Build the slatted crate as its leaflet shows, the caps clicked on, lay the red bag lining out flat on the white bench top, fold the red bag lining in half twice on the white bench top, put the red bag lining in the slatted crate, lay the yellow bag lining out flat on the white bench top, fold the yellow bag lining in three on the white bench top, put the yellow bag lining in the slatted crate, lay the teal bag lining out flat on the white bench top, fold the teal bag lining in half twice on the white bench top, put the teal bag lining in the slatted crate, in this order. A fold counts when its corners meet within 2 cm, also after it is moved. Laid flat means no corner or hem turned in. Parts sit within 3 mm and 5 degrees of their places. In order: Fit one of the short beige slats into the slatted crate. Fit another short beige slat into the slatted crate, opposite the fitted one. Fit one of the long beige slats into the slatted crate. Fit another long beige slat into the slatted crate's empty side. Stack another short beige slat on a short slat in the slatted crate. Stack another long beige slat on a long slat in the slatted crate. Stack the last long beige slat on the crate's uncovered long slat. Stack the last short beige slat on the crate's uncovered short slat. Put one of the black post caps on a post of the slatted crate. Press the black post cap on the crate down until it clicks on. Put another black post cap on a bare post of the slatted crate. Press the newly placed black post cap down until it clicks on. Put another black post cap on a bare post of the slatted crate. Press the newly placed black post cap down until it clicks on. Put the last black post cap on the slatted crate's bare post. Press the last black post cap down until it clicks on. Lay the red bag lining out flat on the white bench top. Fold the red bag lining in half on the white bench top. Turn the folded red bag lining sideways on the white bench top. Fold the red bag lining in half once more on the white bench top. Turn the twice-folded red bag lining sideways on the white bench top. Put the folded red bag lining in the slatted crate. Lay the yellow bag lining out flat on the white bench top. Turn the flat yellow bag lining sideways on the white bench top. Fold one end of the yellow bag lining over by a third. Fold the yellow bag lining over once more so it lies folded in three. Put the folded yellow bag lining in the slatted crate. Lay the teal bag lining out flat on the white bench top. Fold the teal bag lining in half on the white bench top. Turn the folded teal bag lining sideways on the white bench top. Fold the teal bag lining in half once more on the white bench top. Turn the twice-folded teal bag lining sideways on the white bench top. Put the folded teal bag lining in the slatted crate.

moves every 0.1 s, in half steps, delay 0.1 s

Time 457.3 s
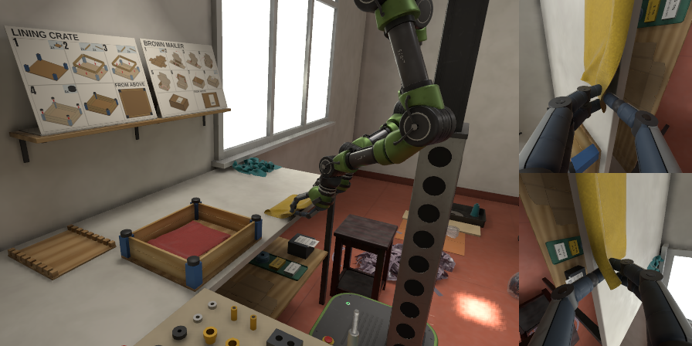C517 R565621578435565540445424535002t500496644i512511647m488519645e662537601 L538621534435564540554577466000t500506647i512488648m488490648e607528455

R505382497503500503500i500490496m500496499 L506382496t500487494i500513495m500510496
R502378501t500509496i500489496 L500376500503500503500m500510496
R496374505504500506500t500510495m500495498 L494374504504500506500t500485493i500514494m500511495
R489376509504500506500t500511495i500488495m500495499 L487376508504500508500t500484492i500515494m500512495
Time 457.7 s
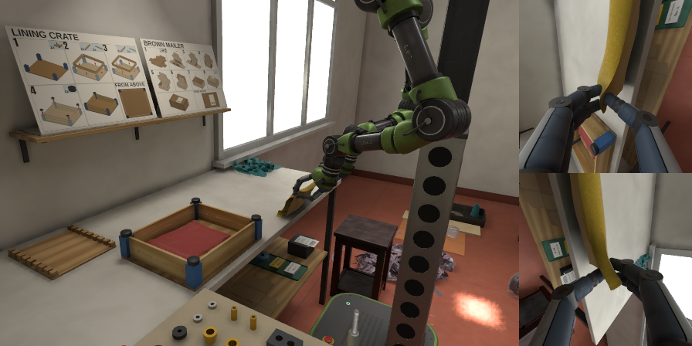C517 R566605577434564541446423534002t500496644i512511647m488518645e665536603 L539605533435564541554577466000t500506647i512488648m488491647e610524450

R475386517504502506500t500511494i500487494m500494498 L471388516
R458402524503504505500t500512494i500486494m500494498 L455402527503502505500t500483491i500516493m500513494
R438426534501506503500t500513493m500493498 L431426540501504503500t500482491i500517493m500514494
R421448545500506500500 L413448551500506500500
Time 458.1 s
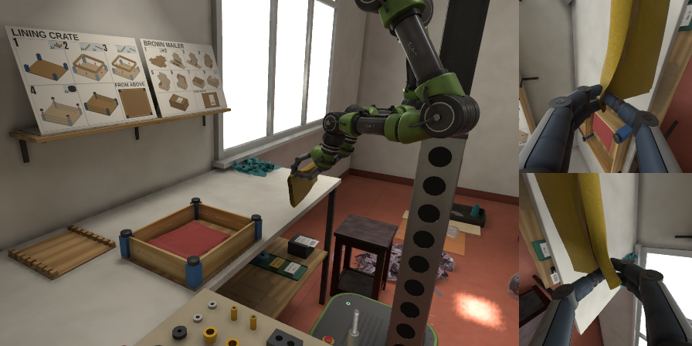C517 R563585580433561542448421533002t500496644i512511647m488518645e667536603 L535586536433561542552579467000t500506646i512488648m488491647e613523450

R405468554499508497500 L395470561497506497500
R395484561497508497500 L381484570495508496500
R387494565496508494500 L374494573496508494500
R385498566496508494500 L369496574496508494500
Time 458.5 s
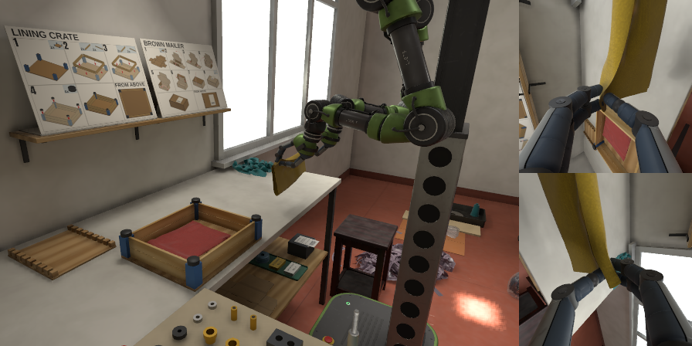C517 R549579588435562544449422536001t500496644i512511647m488518645e658539593 L520579545435562544551578465000t500506646i512488648m488491647e609532467

R385498566496510494500 L371498576496508494500
R385498564496510494500 L371498576496510494500
R386496567496510494500 L373498575496510494500
R387496565496510494500 L374496573496510494500
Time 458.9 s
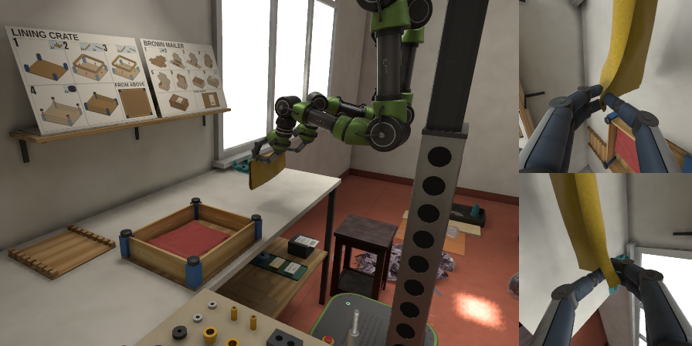C517 R527579600440566546448425541001t500496644i512511647m488518645e634541588 L495579559440566546552575459000t500506646i512488648m488491647e585541491

R390496564496508494500 L376496572496508494500
R395496559496508494500 L381496570496508494500
R408496553497508495500 L397496562496508494500
R426496544497506495500 L415496551
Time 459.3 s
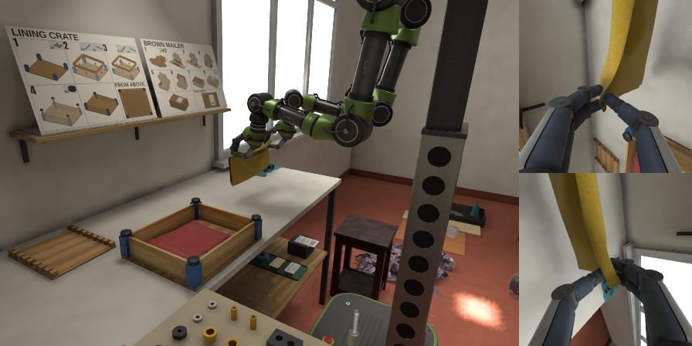C517 R511579609444569547448427545001t500496644i512511647m488517645e619539588 L477579570444569547552573455000t500506646i512488648m488491647e569540502

R447496533499504497500 L439496536497504497500
R465496522498504499500 L461496523
R482498511 L481496513
hold
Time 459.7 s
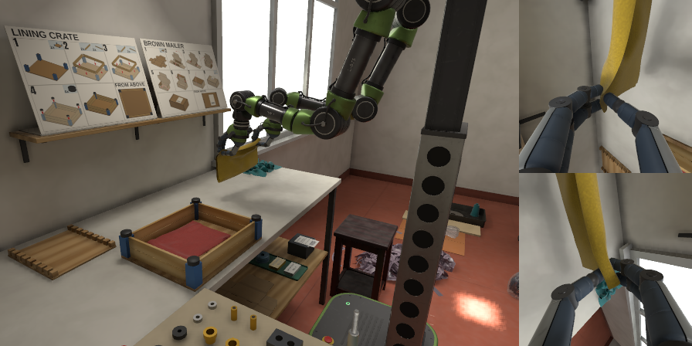C517 R500579616447571547448429547001t500496644i512511647m488517645e606535590 L465579577448571547553571453000t500506646i512488648m488491647e557536511

R499498502
hold
hold
hold
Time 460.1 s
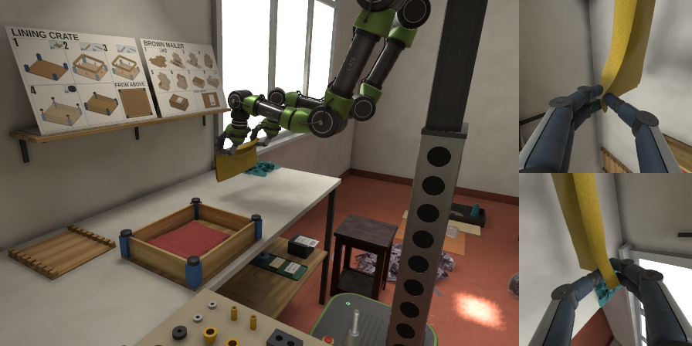C517 R499578616448571548448429548001t500496644i512511647m488517645e605534591 L464579578448571547553571452000t500506646i512488648m488491647e555536512

hold
R504498499 L503498499
hold
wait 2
L503498499500502500500
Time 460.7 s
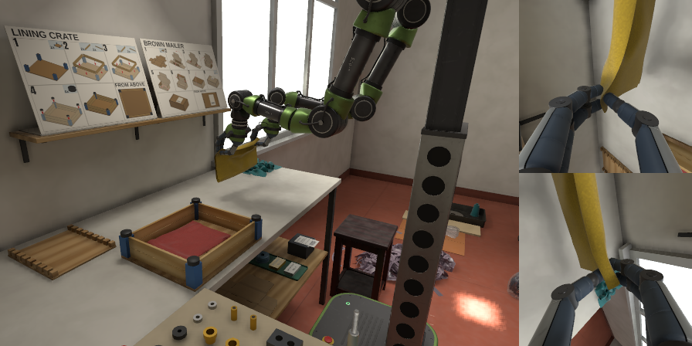C517 R499579616448571548448429548001t500496644i512511647m488517645e605534591 L464579578448571547553571452000t500506646i512488648m488491647e555536512

hold
hold
B500502501
B501509503
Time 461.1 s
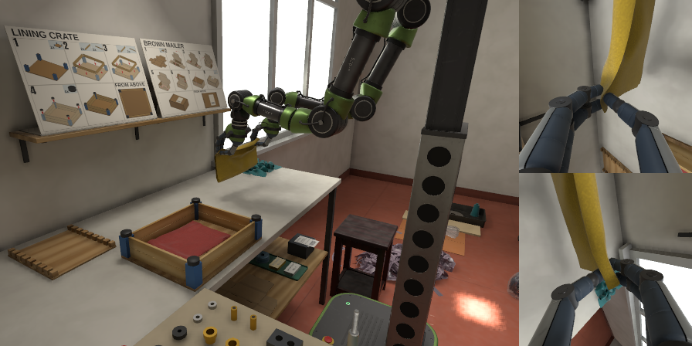C517 R499579616448571548448429548001t500496644i512511647m488517645e605534591 L464579578448571548552570452000t500506646i512488648m488491647e555536512

B501519506
R499498496 B502529508
B502538511
B502546514
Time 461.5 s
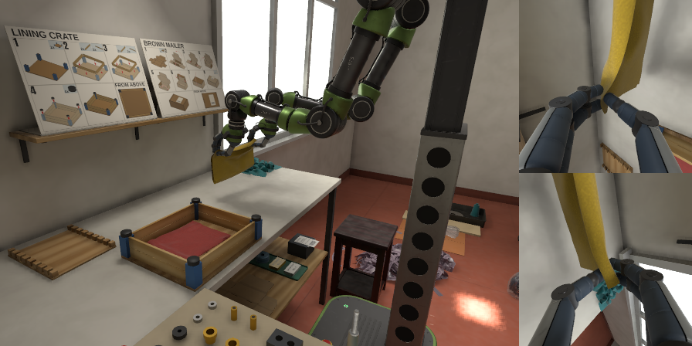C517 R495579610447571546448429548001t500496644i512511647m488517645e600534585 L460578571447571546553570452000t500506646i512488648m488491647e551536505

B502553517
B503557518
B503561518
B503562519
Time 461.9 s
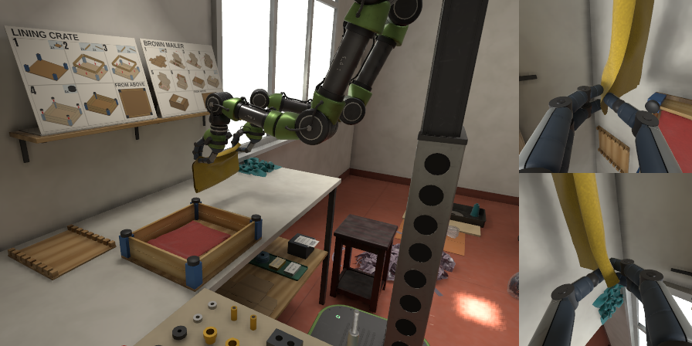C517 R476578581444571544445429544001t500496644i512511647m488517645e581535559 L443579540445571544555570456000t500506646i512488648m488491647e537536477

B503563519
B503561519
B503559518
B503554517
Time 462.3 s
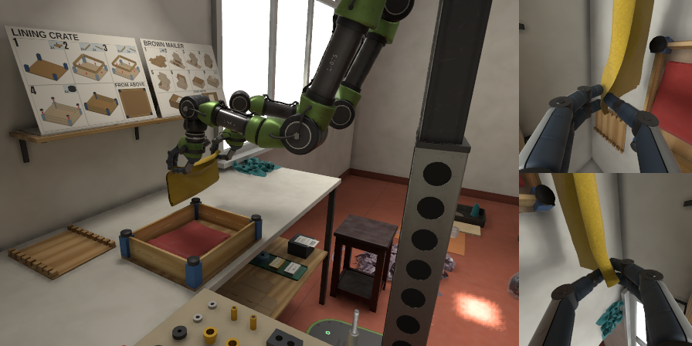C517 R458579550442571541442429541001t500496644i512511647m488517645e565535535 L428579507443571541558570459000t500506646i512488648m488491647e525536450

B502548515
B502540513
R506498506500500500500 B502531510
B502522507
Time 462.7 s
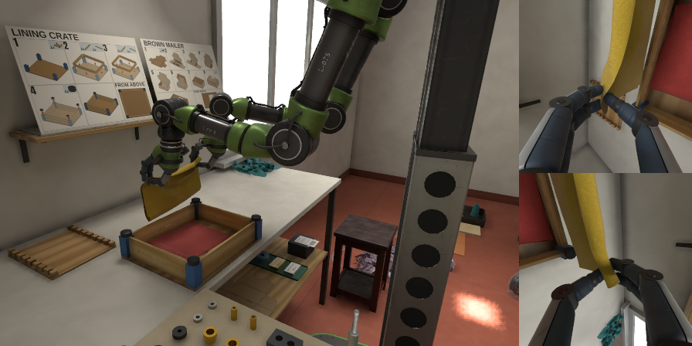C517 R446578526440571538441429538001t500496644i512511647m488517645e554535518 L417579482441571539560571462000t500506646i512488648m488491647e518536431

B501512504
hold
hold
hold
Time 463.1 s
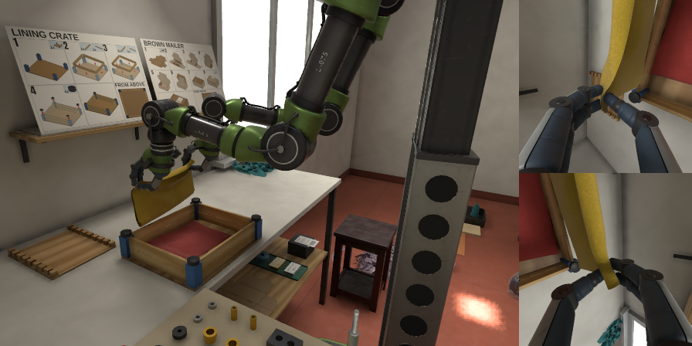C517 R443578521440571538440429538001t500496644i512511647m488517645e552535515 L415579477441571538560570462000t500506646i512488648m488491647e517536428

hold
hold
hold
hold
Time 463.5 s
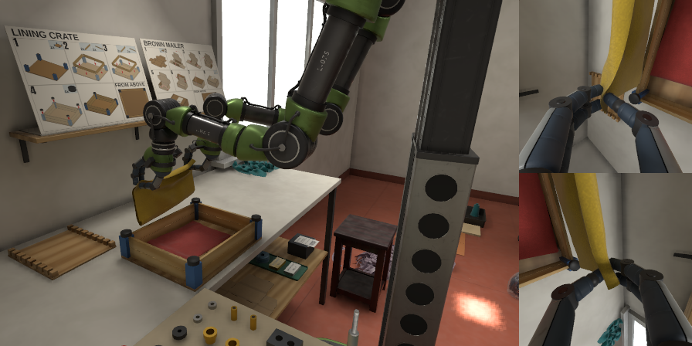C517 R443578522440571538440429538001t500496644i512511647m488517645e552534515 L416579478440571538560570462000t500506646i512488648m488491647e517536428

hold
hold
hold
hold
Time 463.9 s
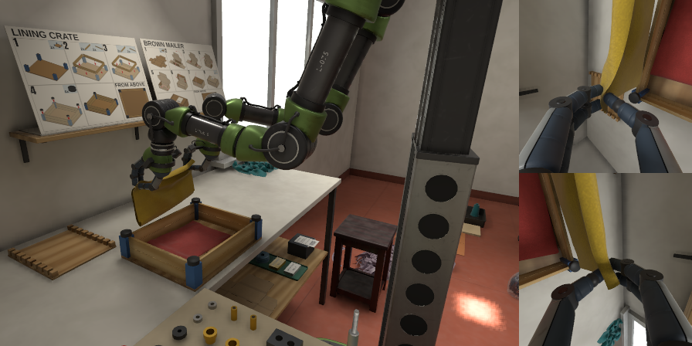C517 R443578521440571538440429538001t500496644i512511647m488517645e552534515 L415579477440571538560570462000t500506646i512488648m488491647e517536428

R490498505 L492498504
R478498509 L478498509
R458504519 L458502517
R447514524499500497500 L445510526499500497500
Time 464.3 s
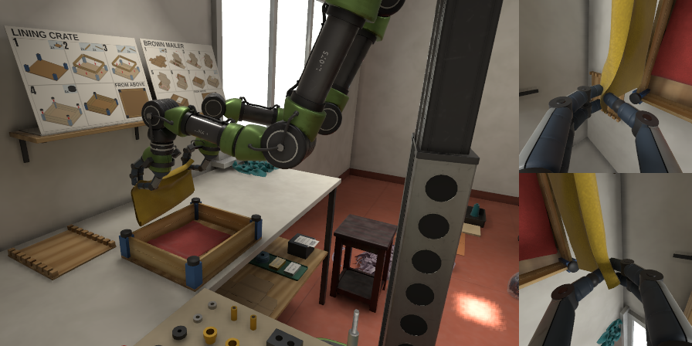C517 R441578522440571538440429538001t500496644i512511647m488517645e549533515 L414579478440571538560570462000t500506646i512488648m488491647e514535430

R447532524496500494500 L449530525496500494500
R460552518493500489500 L462550519493500489500
R485566508490500486500 L485564506492500487500
R511568493489500483500 L511568493491500484500
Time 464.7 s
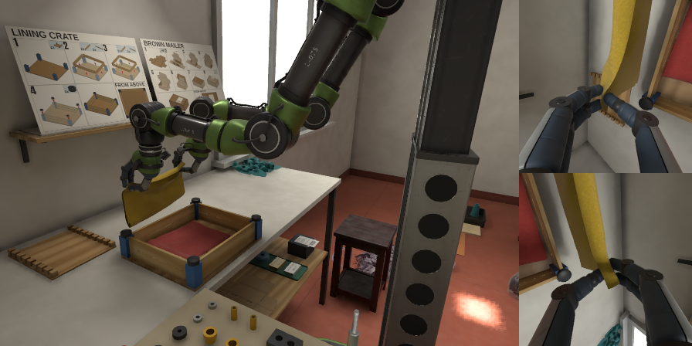C517 R433583526442573537438432539001t500496644i512511647m488517645e542530516 L406583482443573536562568461000t500506646i512488648m488491647e507531433

R539560477489498482500 L537560477489500483500
R558548467487498481500 L558548465487500481500
R569544458487500481500 L569542458486500480500
R572544457486500478500 L572542455486500478500
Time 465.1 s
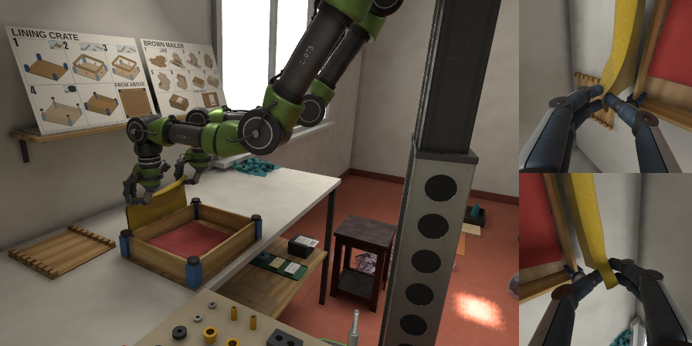C517 R437594523450580532432441543001t500496644i512511647m488517645e540528516 L409594479450580532568559457000t500506646i512489648m488491647e505530434

R569552458485500476500 L567552457485500476500
R563560462484500473500 L562560462484500473500
R558568465484500473500 L558568467484500473500
R555570468484500473500 L555568468484500473500
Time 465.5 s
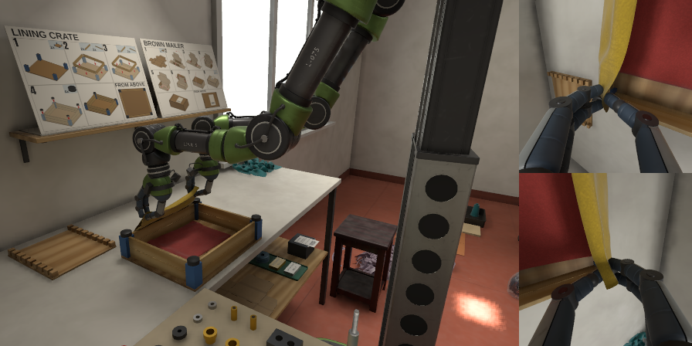C517 R448602516461588525425453547001t500496644i512511647m488517645e542530516 L421602472461589525575546453000t500506647i512489648m488491647e508532432

R553568469483500475500 L553568467483500475500
R550564471483500475500 L551564469483500475500
R547556474484500478500 L548556472484500478500
R542548476486500478500 L540548476486500480500
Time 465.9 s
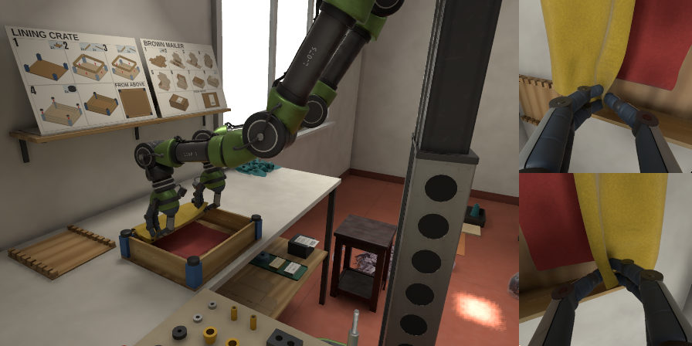C517 R457614510474595516419469551001t500496644i512511647m488517645e540529515 L429614466474595516580530449000t500506647i512489648m488491647e506531433

R531536483491500484500 L532536481491500484500
R523524489493500489500 L523524487493500489500
R515512492496500494500 L515510492496500492500
R513502494t500512494 L511502493i500516493
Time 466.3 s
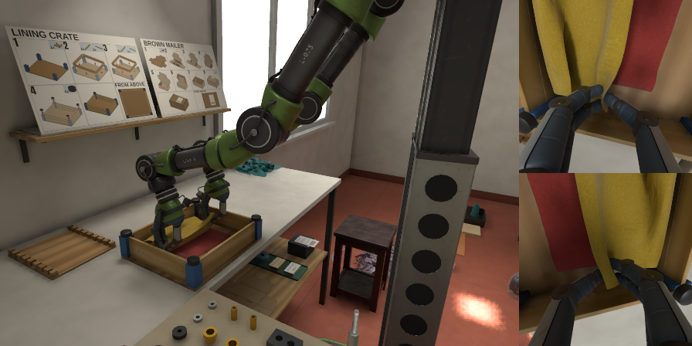C517 R462621507484598510417481552001t500496644i512511647m488517645e535526515 L435621463484598510583519447000t500506647i512489648m488492647e503529434

R510496495t500506496i500491496m500496499 L510496495t500489493i500511494m500507496
R510492495t500494499i500500498m500499500 L510492495t500502497i500501497m500498498
R512488496501500503500t500486501i500506499m500501501 L510486495501500503500t500512499i500494499m500491500
R515478494503500505500t500485502i500508500m500502502 L513478494502500507500t500513500i500492500m500490501
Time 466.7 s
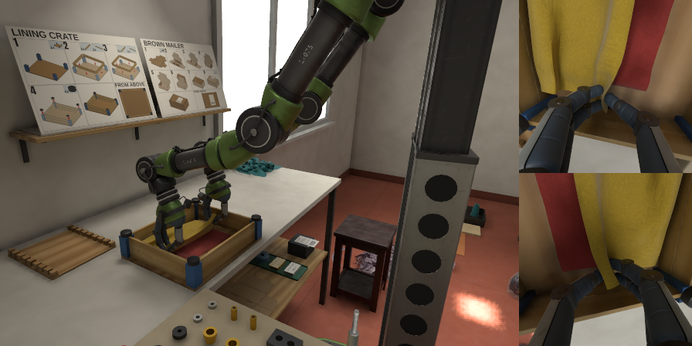C517 R464621506485598509417482553003t500494643i512511646m488516645e537527515 L437621462486599509583517447001t500508645i512489646m488491646e504530434

R516458491508500513500t500488502 L516458491508500513500t500512501i500492500m500491501
R521440488514500522500t500495501 L521442488514500522500t500505500i500496500m500496500
R523426487519500530500i500501500 L523424487519500530500t500501500i500499500
R523420489522500535500 L523418489522500535500
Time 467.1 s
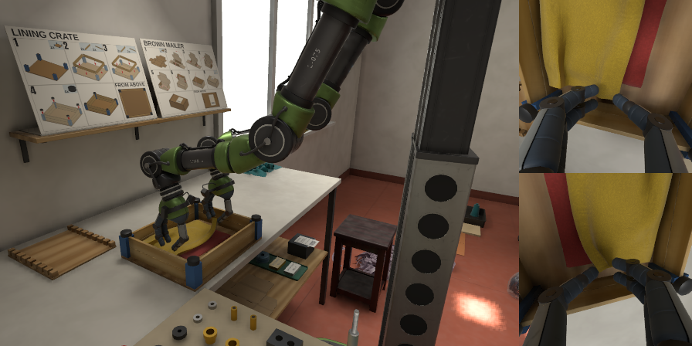C517 R466616505479597513418476552021t500481646i512518647m488519647e546532514 L438616461480597513582524448021t500520646i512482646m488482647e512534430

R518428491519500532500 L518428491519500532500
R512446496515500524500 L512446496515500524500
R504468499509500516500 L505468497509500516500
R502486501
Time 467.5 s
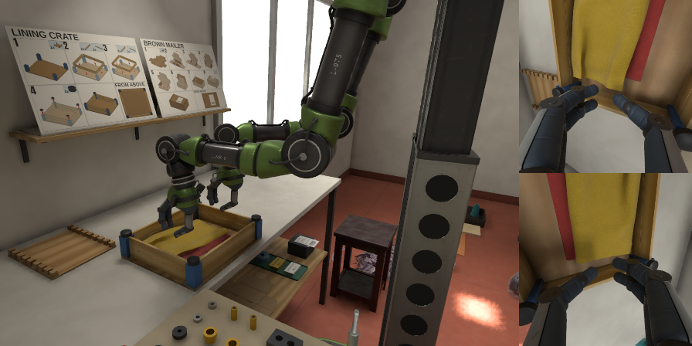C517 R469604503463590523424456548021t500480646i512518646m488519647e560537514 L441604459463590523576543452020t500519646i512482647m488482646e528539423

R500494500501500503500
hold
hold
hold
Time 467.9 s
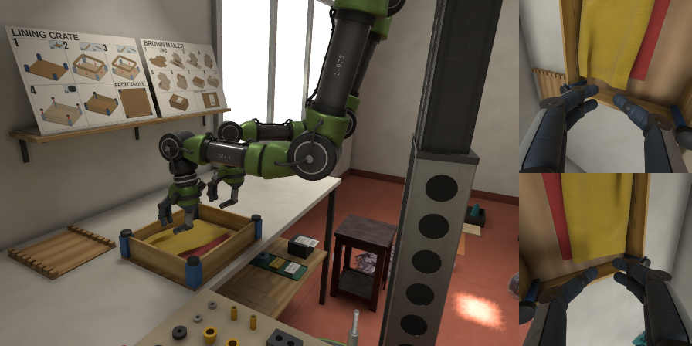C517 R468603503460588525425453547021t500480646i512518646m488519647e562538514 L441603459460588525575547453020t500519646i512482647m488482646e530540422

hold
L489514507497500495500t500502500i500498500m500498500
L475534517493500489500
L452562528489500483500
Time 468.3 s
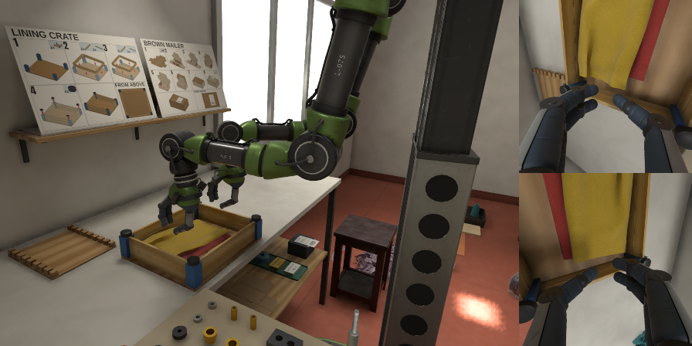C517 R469602503460588525425453547021t500480646i512518646m488519647e562538514 L441603459461589525575546452021t500519646i512482647m488482646e530539422

L442580535486500478500
L447580533488498479500
L463570523491498484500
L483556511
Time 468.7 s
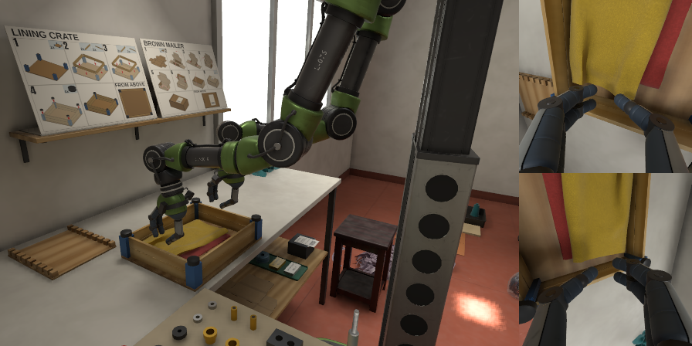C517 R468603503460588525425453547021t500480646i512518646m488519647e562538514 L432615464470594519579535450024t500521646i512480647m488480646e512534430

L497546503
L502534501
L504526499
L502514501
